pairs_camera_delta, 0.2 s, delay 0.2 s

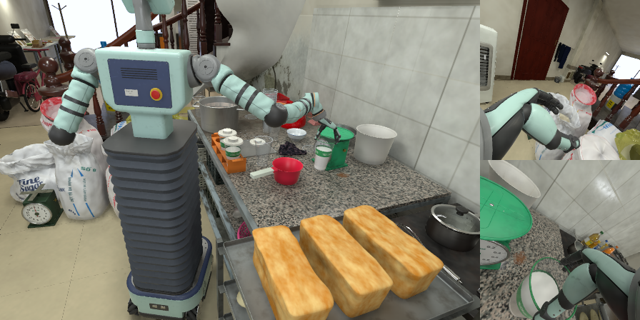R 409 -94 1292, -3 88 47, 95 17 -26, 81, tips 12 -12 103, 18 84 106, 3 80 106. L -876 -310 1479, 6 -6 100, 100 -1 -6, 53, tips 13 -6 105, 18 -72 106, 3 -72 105. Base. Camera 731, 3 -88 -47

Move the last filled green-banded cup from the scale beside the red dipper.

R: position x=-7 y=+55 z=+7 rotation rx=+0.0 ry=+3.6 rz=+2.0 grip=-14 thumb thumb_x=+0 thumb_y=+21 thumb_z=+4 index index_x=+0 index_y=-11 index_z=+2 middle middle_x=+0 middle_y=-6 middle_z=+0 | L: position x=+0 y=+0 z=+0 rotation rx=-0.1 ry=+0.0 rz=-0.1 grip=+1 thumb thumb_x=+0 thumb_y=+1 thumb_z=+0 index index_x=+0 index_y=+1 index_z=+0 middle middle_x=+0 middle_y=+0 middle_z=+0 | base forward=+0 left=+0 turn_left=+0.0
